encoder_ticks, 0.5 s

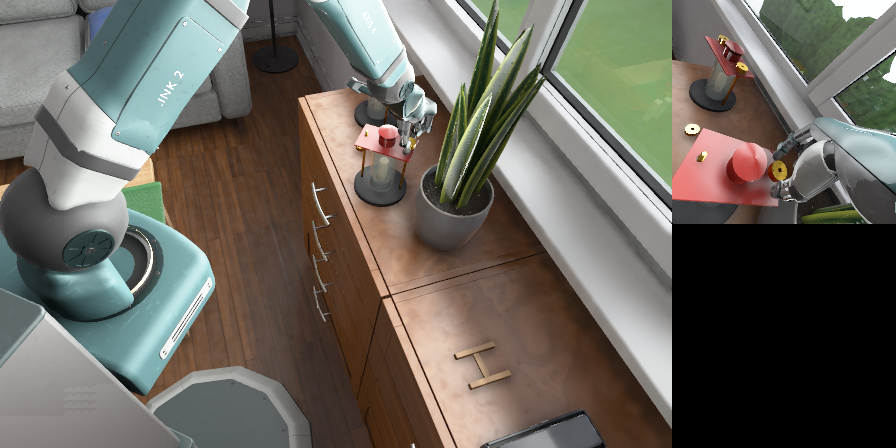R joints 27 43 103 -3 0, 619 -260 165, -1 0 -100, 89 -45 -1, 14, tips 5 26 125, 26 66 126, 6 44 70. Torso joints 763. Base. Camera -89 -353 810, 56 19 -80, 37 -93 3
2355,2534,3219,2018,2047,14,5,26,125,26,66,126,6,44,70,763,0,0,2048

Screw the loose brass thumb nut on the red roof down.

2356,2534,3218,2018,2047,0,9,40,124,25,50,123,6,44,70,763,0,0,2048
